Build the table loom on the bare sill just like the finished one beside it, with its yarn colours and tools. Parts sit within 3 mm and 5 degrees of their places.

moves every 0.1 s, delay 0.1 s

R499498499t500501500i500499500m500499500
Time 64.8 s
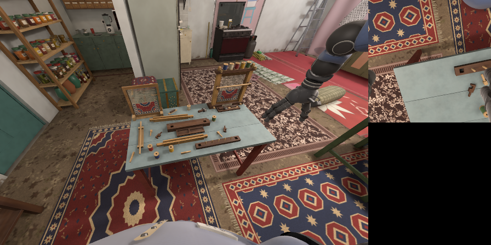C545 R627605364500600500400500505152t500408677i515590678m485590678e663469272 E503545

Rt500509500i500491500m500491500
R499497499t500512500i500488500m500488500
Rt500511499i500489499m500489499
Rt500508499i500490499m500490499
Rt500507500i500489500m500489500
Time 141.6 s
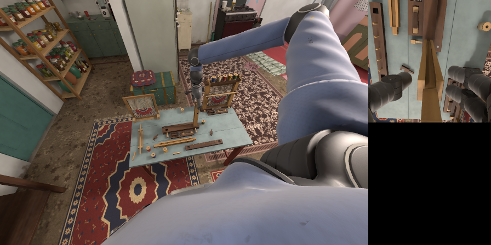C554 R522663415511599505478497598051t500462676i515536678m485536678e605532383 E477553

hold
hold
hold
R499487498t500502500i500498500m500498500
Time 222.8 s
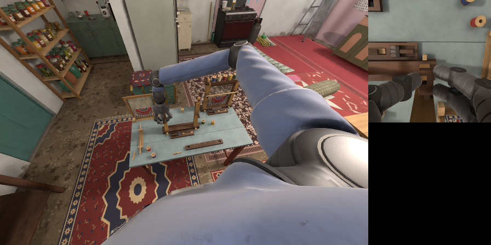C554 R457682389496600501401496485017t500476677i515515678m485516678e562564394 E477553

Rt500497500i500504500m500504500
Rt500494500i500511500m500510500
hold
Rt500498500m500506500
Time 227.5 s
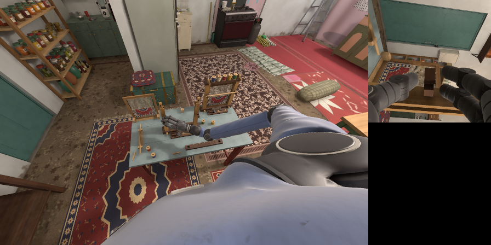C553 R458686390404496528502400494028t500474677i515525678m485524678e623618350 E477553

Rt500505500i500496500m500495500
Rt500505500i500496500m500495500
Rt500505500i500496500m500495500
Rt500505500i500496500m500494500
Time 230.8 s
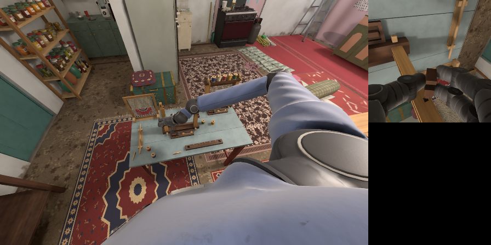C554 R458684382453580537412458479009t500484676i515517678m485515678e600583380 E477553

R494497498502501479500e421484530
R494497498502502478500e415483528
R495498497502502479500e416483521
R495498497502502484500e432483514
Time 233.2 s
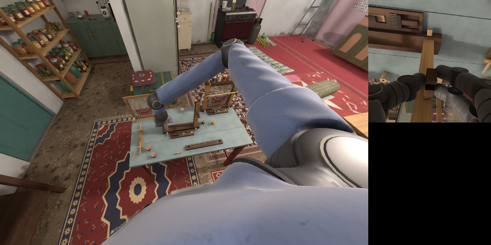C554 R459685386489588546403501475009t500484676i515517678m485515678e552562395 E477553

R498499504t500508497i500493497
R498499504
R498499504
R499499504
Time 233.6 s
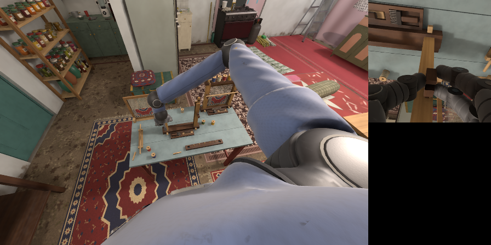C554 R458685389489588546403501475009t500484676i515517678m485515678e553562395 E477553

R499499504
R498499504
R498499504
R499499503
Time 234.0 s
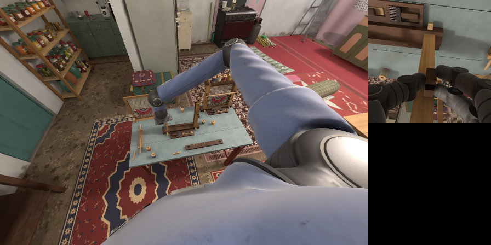C554 R457685391489588546403501475009t500484676i515517677m485515678e554562395 E477553

R500499500
R500499497
R500499495
R500499495
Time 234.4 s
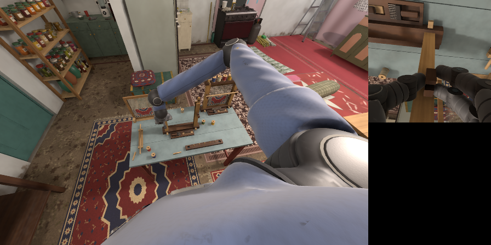C554 R457685392489588546403501475009t500484676i515517677m485515678e554562395 E477553

R500499496
hold
hold
Rt500507498i500495499m500493498
Rt500502499i500498499m500498499
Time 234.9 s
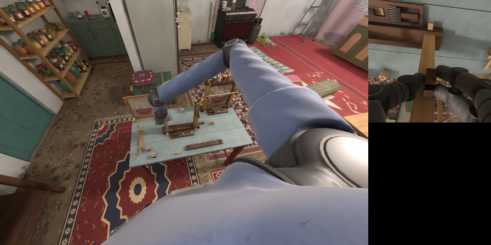C554 R458685391489588546403501475009t500484676i515517677m485515678e554562395 E477553

Rt500499500i500501500m500501500
Rt500498500i500502500m500502500
Rt500497500i500503500m500503500
Rt500496500i500504500m500504500
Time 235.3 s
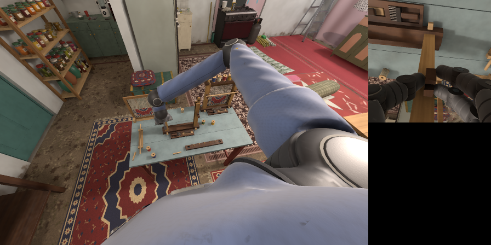C554 R458685391489588546403501475013t500482677i515518678m485517679e554562395 E477553

Rt500493500i500507500m500508500
Ri500504500
hold
Rt500498500
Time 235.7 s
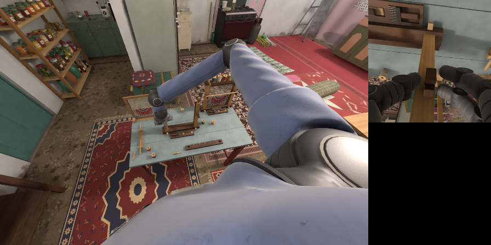C554 R458685391489588546403501475026t500475677i515524678m485524679e554562395 E477553

hold
hold
R500487493t500496500i500505501m500504500
R498474487500498499500e497484502
R486461486498491495500i500504500e487472503
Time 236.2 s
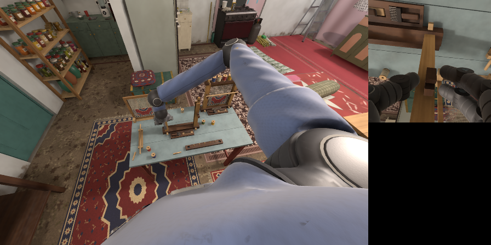C554 R458682389489588546403501475032t500472677i515526678m485527679e553558395 E477553

R472454487496484491500e477466502
R458452494494478488500e470462502
R451455503492472486500m500500499e467463500
R451465518492470486500e466451496
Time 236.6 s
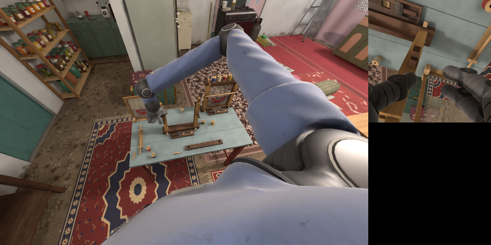C554 R445664386491592537415512449036t500470677i515528678m485529679e540542396 E477553

R456475533492470488500e468452494
R461484543492471490500e476475495
R464490550492472492500e476491496
R467497552492473493500e470499495
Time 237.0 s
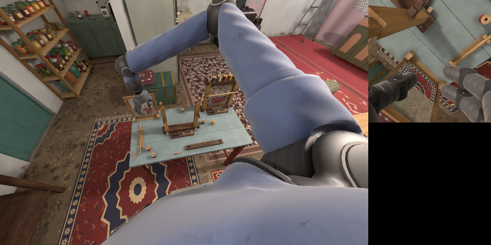C554 R428654398494597524444517419036t500470677i515529678m485528678e530528394 E477553

R467498554492473494500e462503493
R468498552493473495500e454504490
R471498547494475497500
R474499543494478498500
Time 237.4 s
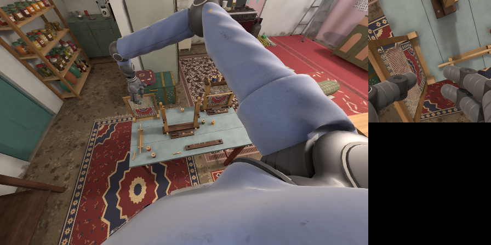C554 R412653424498600507488507401036t500470677i515529678m485529678e508528388 E477553

R478500539495480498500
R480501534496482499500
R486505522498488499500
R492508511500494500500
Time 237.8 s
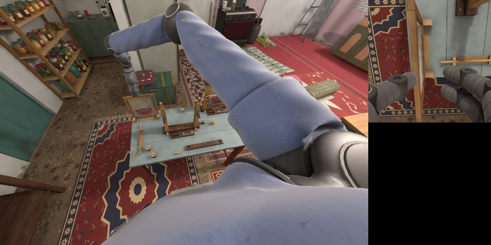C554 R402654441500600497517497401036t500470677i515529678m485529678e487534380 E477553

R498506504501497500500
R501502500
hold
hold
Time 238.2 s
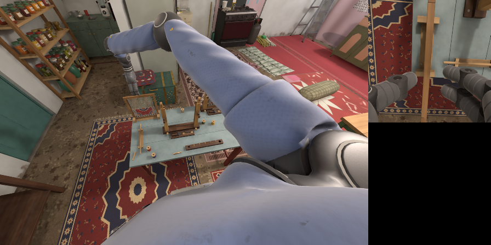C554 R401656443500600497521497402036t500470677i515529678m485529678e485536379 E477553

hold
hold
hold
R501499497
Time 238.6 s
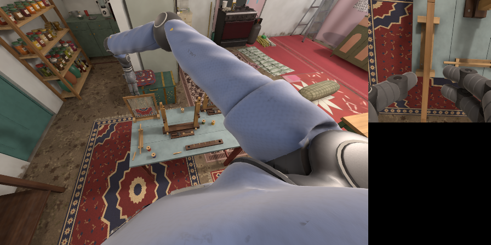C554 R401656443500600497521497402036t500470677i515529678m485529678e484536379 E477553

hold
hold
hold
R501506501
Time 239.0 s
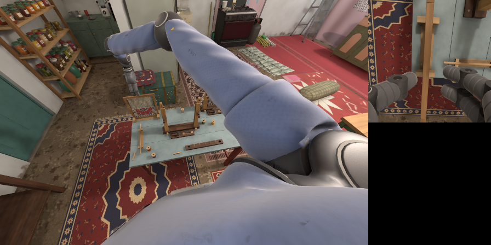C554 R401656443500600497521497402036t500470677i515529678m485529678e485536379 E477553

R502514503
R502521501
R501522499
R501519498
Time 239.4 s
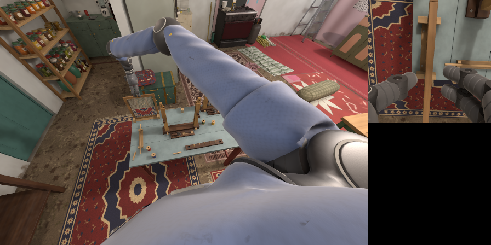C554 R402664444500600497521497402036t500470677i515529678m485529678e483543378 E477553

R500511498
R500504498
hold
hold
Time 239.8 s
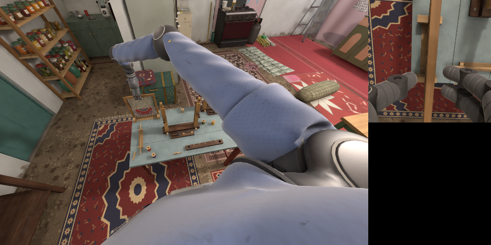C554 R402669444500600497521497402036t500470677i515529678m485529678e482545378 E477553

hold
Rt500505500i500496500m500497500
Rt500506500i500495500m500496500
Rm500496500
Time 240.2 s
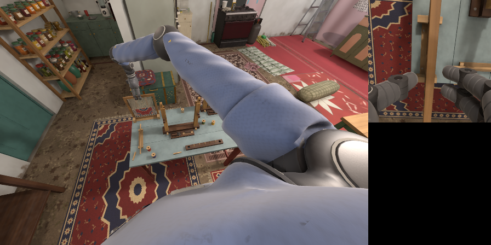C554 R402669444500600497521497402032t500472677i515527678m485527678e482545378 E477553

Rt500506500i500495500m500496500
Rt500506500i500495500m500496500
Rt500506500i500495500m500496500
Rt500506500i500495500m500496500
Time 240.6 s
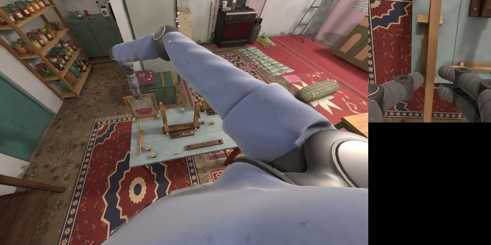C554 R402669444500600497521497402018t500481677i515520678m485522678e482545378 E477553

Rt500505500i500495500m500496500
Rt500505500i500495500m500496500
Rt500506500i500495500m500496500
Rt500500499i500501500m500496501
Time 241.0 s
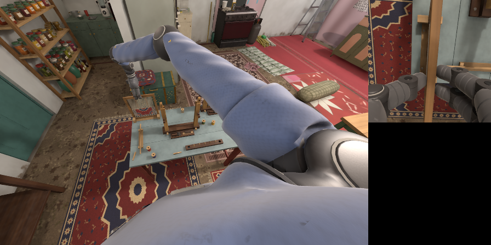C554 R402669444500600497521497402009t500485677i515517679m485518678e482545378 E477553

Ri500500499m500499500
Rt500511496i500491497m500494498
Rt500520491i500485494m500488494
Rt500526487i500480492m500483492
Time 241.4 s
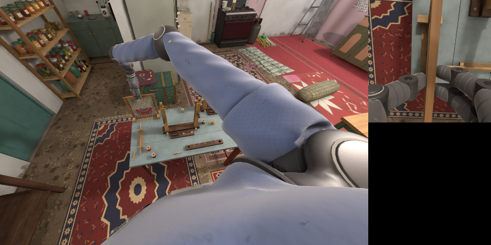C554 R402669444500600497521497402008t500486677i515516678m485516678e482545378 E477553

Rt500524488
hold
hold
Ri500480492
hold
R501497498
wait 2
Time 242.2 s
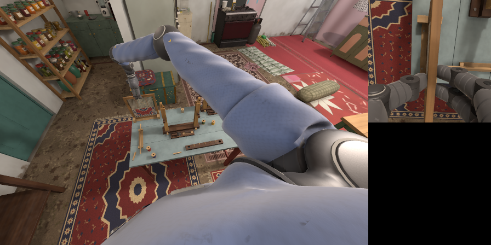C554 R402669444500600497521497402006t500488676i515516678m485516678e483545378 E477553

hold
R500491498
R500484498
R500480498
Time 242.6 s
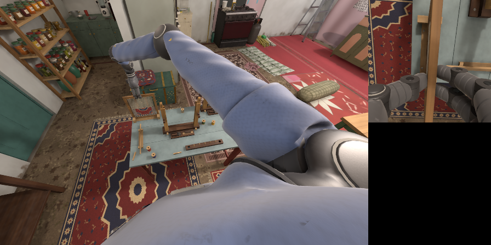C554 R402666444500600497521497402006t500488676i515516678m485516678e483544378 E477553

R501479497
R503472497
R507464496
R517454492e518467506
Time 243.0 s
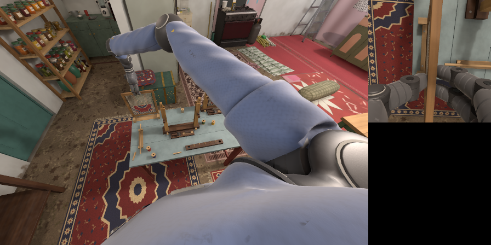C554 R403656444500600498521498402006t500488676i515516678m485516678e486538379 E477553

R528448486e533458510
R534444484
R534445484
R533445485
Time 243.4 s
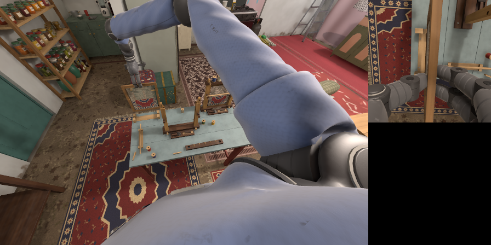C554 R415634439500600499521499402006t500488676i515516678m485516678e503518385 E477553

R532445485
R531445485
R533444484t500522489i500480491m500482492e532465495
R536446483
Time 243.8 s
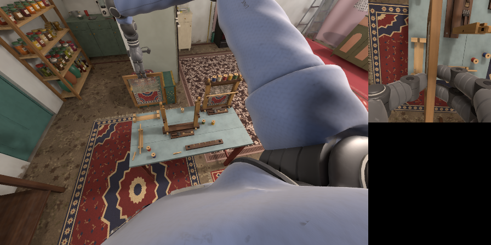C554 R431607432500600499521499402006t500488676i515516678m485516678e528496385 E477553

R538448482
R541451482
R543454481
R547459479e544476489
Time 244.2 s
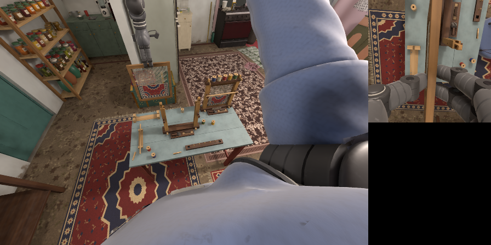C554 R447589426499600499521499402006t500488676i515516678m485516678e543486383 E477553

R549465477e545477487
R549470477e542471480
R547475479e537463473
R539480481499500499500e527463472
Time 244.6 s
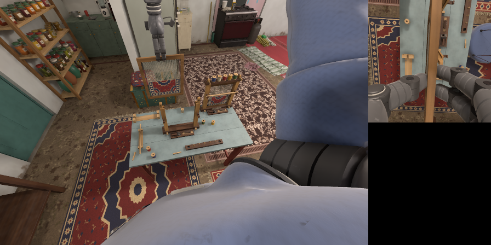C554 R470574416500600498521498402006t500488676i515516678m485516678e569470372 E477553

R532484484e522474478
R525488488e520489487
R521491491e518497493
R516493493
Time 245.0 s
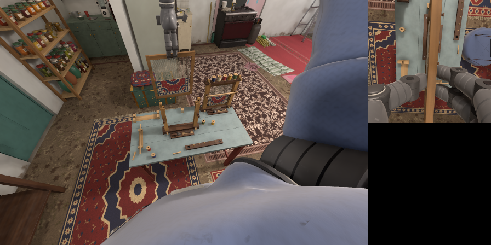C553 R482569412500600498521498402006t500488676i515516678m485516678e577462366 E477553

R513494493
R510496493
R507498494
R504500495
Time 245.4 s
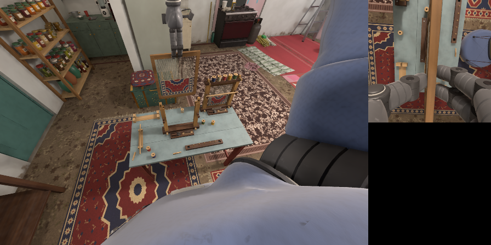C554 R488568409500600497521497402006t500488676i515516678m485516678e584462363 E477553

R503501497500500499500
R502501498
R500501498
hold
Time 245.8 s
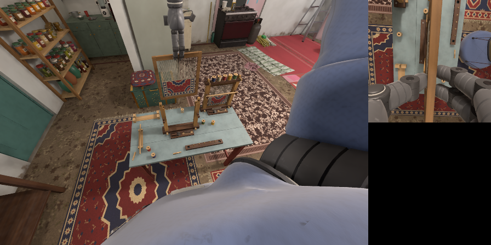C554 R489569409501600497521497402006t500488676i515516678m485516678e585462363 E477553

hold
hold
hold
hold
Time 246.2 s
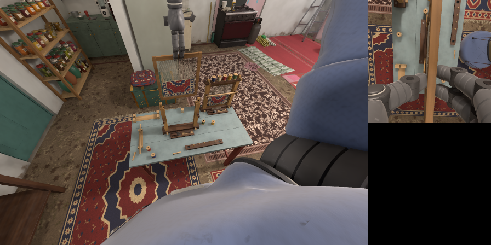C554 R489570409501600497521497402006t500488676i515516678m485516678e585463363 E477553

R498498498
hold
R498498498
hold
Rt500521490i500479491
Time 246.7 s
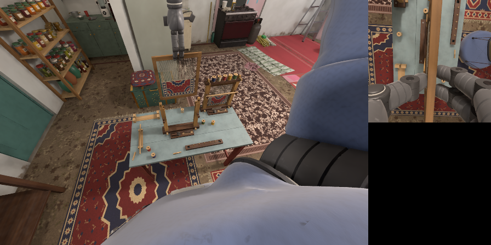C554 R488570409501600497521497402006t500488676i515516678m485516678e585463363 E477553

R500500498
R501507496
R502514495
R502518494500501500500
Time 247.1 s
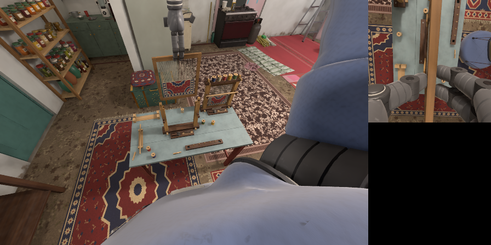C554 R489571408501600497521497402006t500488676i515516678m485516677e585463364 E477553

R502518494e505510506
R502516495e505509505
R502512495e504509505
R500510497e502508504
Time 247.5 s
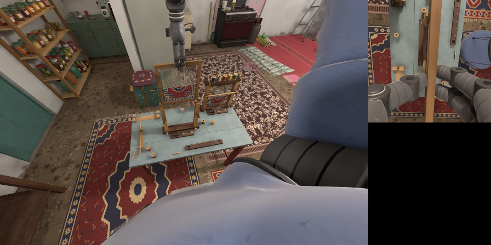C554 R490580407501600497520497402006t500487676i515516678m485516677e587467366 E477553

R499507499
R499505500
R499503500
R499502500
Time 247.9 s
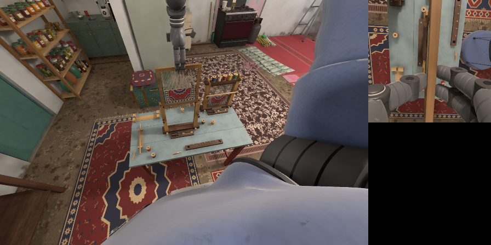C554 R490584407501600497520497402006t500487676i515516678m485516677e587469368 E477553

R499501499
R499500498
hold
hold
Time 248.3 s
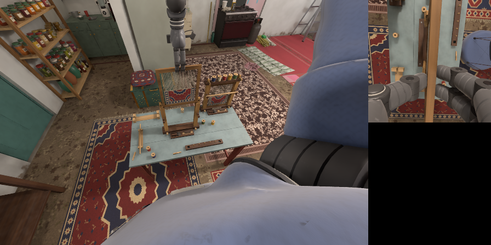C554 R490586407501600497520497402006t500487676i515516678m485516677e586470368 E477553

R499498499
R499499500
R499501502
R498502502
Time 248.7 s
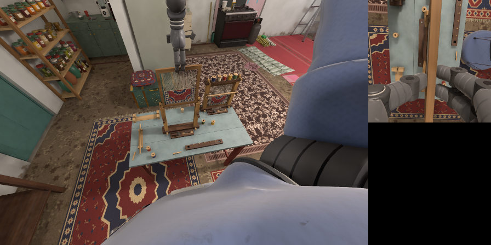C554 R490586408501600497520497402006t500487676i515516678m485516677e586470369 E477553

R498503500
R499503499
R500503499
R500503498
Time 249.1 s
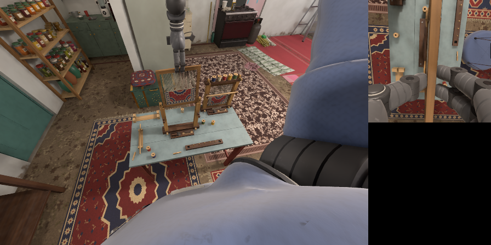C554 R490588409501600497520497402006t500487676i515516678m485516677e586472369 E477553

R499504497
R499504498
R499503498
R499501498
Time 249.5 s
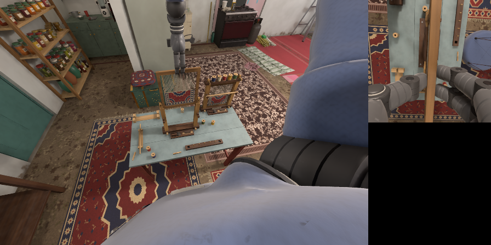C554 R490590409501600497520497402006t500487676i515516678m485516677e586473370 E477553

hold
hold
R500510498
R500523498e499512508
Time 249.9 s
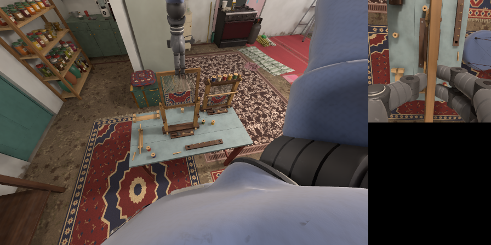C554 R490591409501600497520497402006t500487676i515516678m485516677e586473370 E477553

R500532499e498517511
R499535499e502529516
R500537498e505538518
R500537499e503533515
